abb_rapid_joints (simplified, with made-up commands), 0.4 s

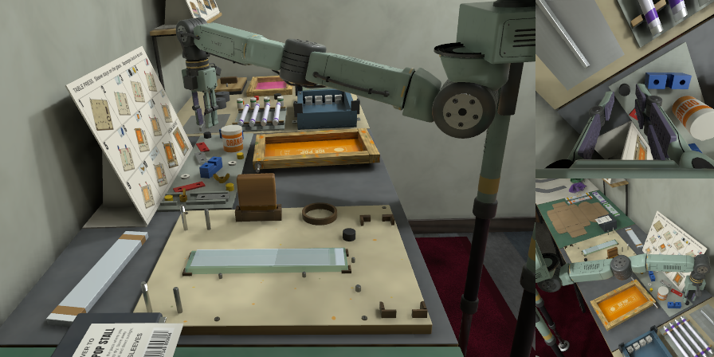R joints 23 101 99 18 77 98 80, 829 -376 62, -1 0 -100, -86 51 1, 34. Torso joints 587. Base. Camera 529 888 454, 9 -90 -42, -99 -7 -7
MoveAbsJ [22.8,101.3,99.2,17.8,77.3,98.2,79.9], v10, fine, tool0;
g_MoveTo 33.9;
Set_torso [587.0];
Set_base [0.0,0.0,0.0];

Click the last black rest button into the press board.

MoveAbsJ [22.4,100.7,99.4,19.2,77.6,97.2,79.1], v30, fine, tool0;
Set_base [0.0,0.1,0.0];
